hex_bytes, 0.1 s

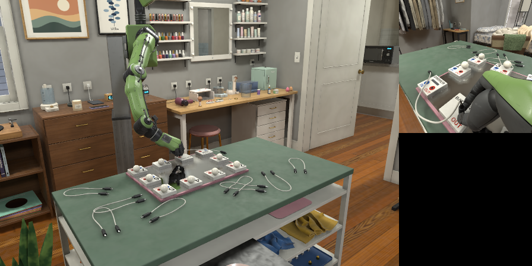R -108 526 1396, 25 84 48, 89 0 -45, 0, tips 16 37 124, 17 57 125, 6 45 63, -10 43 56. Base. Camera 1415, -1 29 96, 100 2 0

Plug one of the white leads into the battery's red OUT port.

7FE80181280B8067FAFFF800800800800800800800800800800800800800800800
